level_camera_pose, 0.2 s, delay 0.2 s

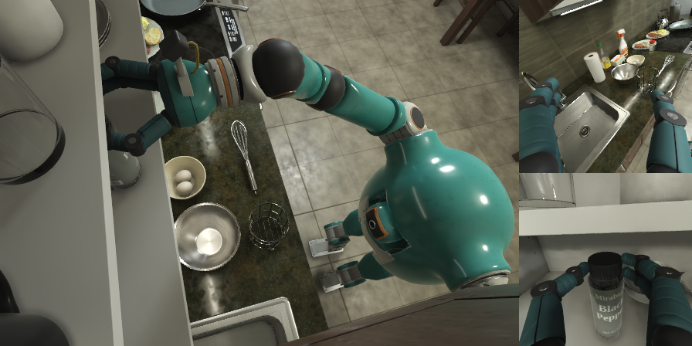R -185 319 206, -95 1 -33, -33 -1 95, 44, tips 0 -30 145, 12 29 146, -12 31 146. L 258 618 -91, -86 32 39, 49 31 81, 126, tips 0 75 145, 12 -74 147, -12 -74 147. Camera 1011, 4 92 40, 100 -4 0
R454580302405501467467499595044t500500500i500500500m500500500 L565655227414532539549531581126t500500500i500500500m500500500

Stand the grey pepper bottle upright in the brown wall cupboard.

R454580302405501467467499595054t500494500i500506500m500506500 L565654227
